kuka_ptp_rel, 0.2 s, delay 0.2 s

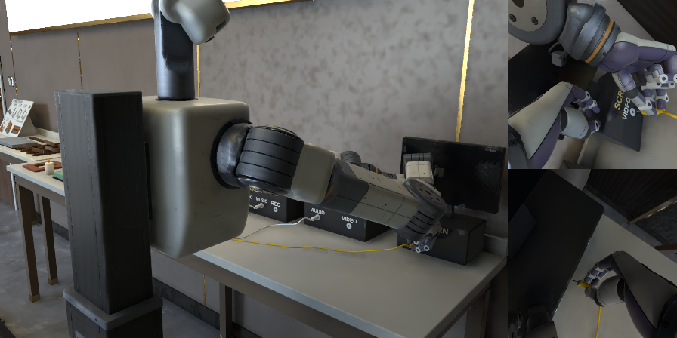R joints 64 24 -56 58 51 -99 124, 675 -218 848, 10 49 -87, -12 -86 -50, 4, tips 14 38 124, 24 57 126, 7 58 125, -10 43 56, -22 42 50. L joints 78 -3 -92 47 62 -18 6, 744 -167 919, 45 -20 -87, -49 76 -43, 9, tips 14 -36 124, 24 -60 126, 6 -60 125, -10 -40 66, -22 -39 60. Torso joints 673. Base. Camera -480 -706 1326, 71 67 -22, 69 -72 0

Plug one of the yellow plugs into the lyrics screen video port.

R: GRIP(0.0)
L: PTP_REL {A1 0.00, A2 0.05, A3 0.02, A4 0.09, A5 -0.13, A6 -0.02, A7 0.12}
L: GRIP(17.8)
L: SET_thumb({thumb_x 0.1, thumb_y 1.2, thumb_z 0.0})
